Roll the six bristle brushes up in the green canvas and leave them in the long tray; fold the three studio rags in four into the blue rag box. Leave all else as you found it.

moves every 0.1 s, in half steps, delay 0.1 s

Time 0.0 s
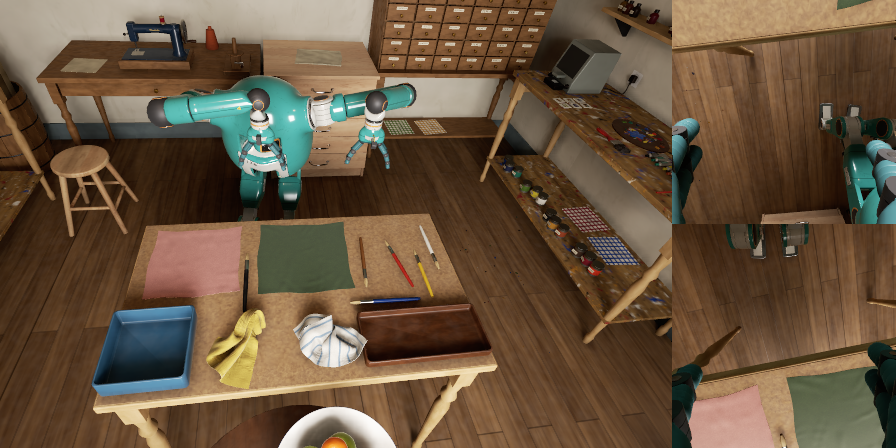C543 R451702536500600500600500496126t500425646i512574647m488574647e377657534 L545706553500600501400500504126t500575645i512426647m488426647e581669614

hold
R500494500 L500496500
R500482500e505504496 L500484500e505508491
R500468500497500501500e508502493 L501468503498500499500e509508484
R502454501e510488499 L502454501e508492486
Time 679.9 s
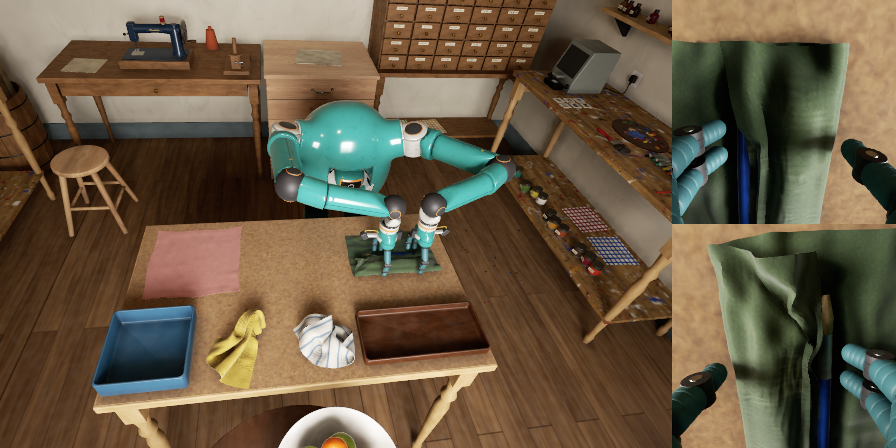C543 R554743465500600501489499599091t500446646i512553647m488553647e480672471 L584742469500600501511501401091t500555646i512447647m488447647e646678510

R500510500t500504500i500499500 L500510500t500496500i500501500m500502500
R500502498t500503500i500498500m500497500 L500504498t500493500i500504501m500504501
R500500498t500501500m500499500 Lt500501500i500501500m500501500
R500500498t500503500i500496500m500496500 L500500498t500499500i500503500m500503500
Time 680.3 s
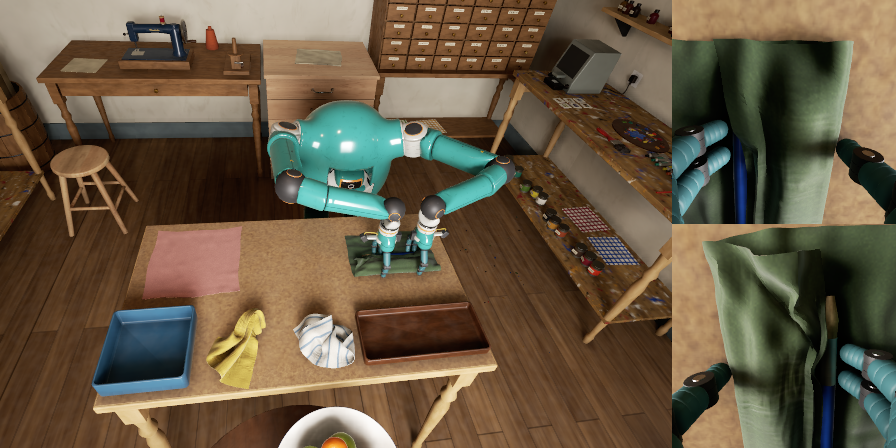C543 R554745465500600501489499599085t500449646i512552647m488551647e480673470 L584744469500600501511501401084t500550646i512449647m488449647e646679510

Rt500507500i500493500m500494500
R500500498t500505500i500495500m500495500 L500500498t500497500i500504500m500504500
Rt500502500i500496500m500495500 L500500498t500497500i500504500m500505500
R500500498i500495500m500495500 L500500498t500497500i500504500m500505500
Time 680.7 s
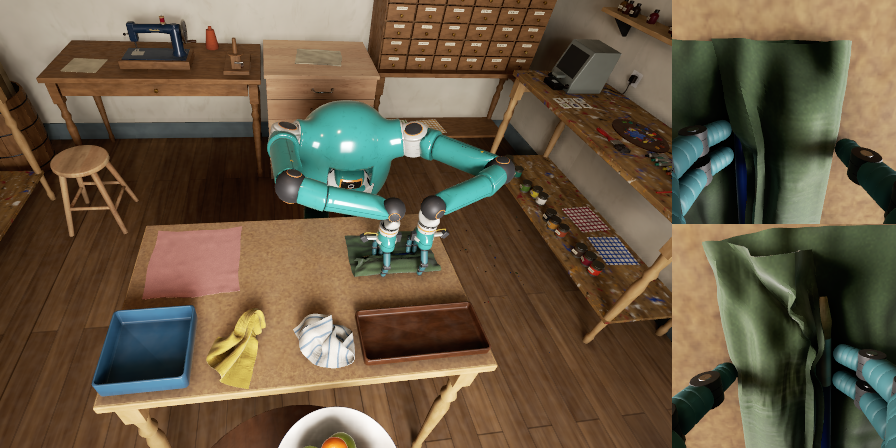C543 R554745464500600501489499599076t500454646i512546647m488547647e480673470 L584744468500600501511501401081t500549646i512452647m488452647e646679510

R500500498t500501500 L500500498t500497500i500504500m500505500
Rt500502500 L500500498i500505500m500504500
Rt500503500 Lt500501500i500501500m500501500
Rt500502500i500498500m500498500 Lt500497500i500504500m500504500
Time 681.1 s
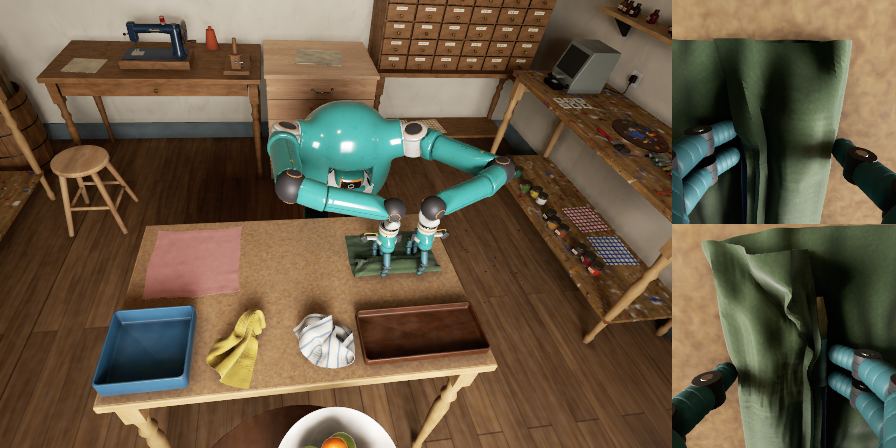C543 R554745464500600501489499599071t500455646i512543647m488543647e480673470 L584744468500600501511501401073t500547646i512457647m488457647e645679510

Rt500505500i500495500m500495500 Lt500492499i500506499m500507499
Rt500505500i500494500m500494500 Lt500491499i500507499m500508499
Rt500507499i500494499m500493499 Lt500491499i500507499m500508499
Rt500499500i500502500m500502500 Lt500493500i500506500m500507500
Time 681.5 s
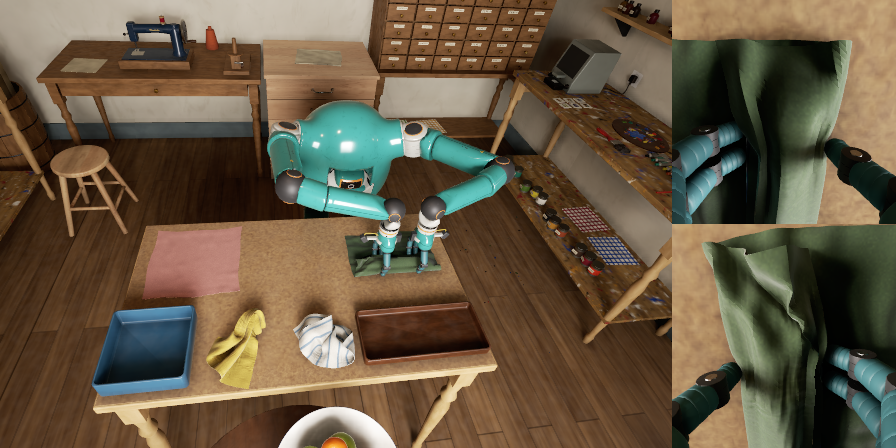C543 R554745464500600501489499599063t500458646i512539647m488539647e480673470 L584744468500600501511501401061t500540645i512462646m488463646e645679510

Ri500504500
Li500504500m500504500
Lm500503500
Lm500503500
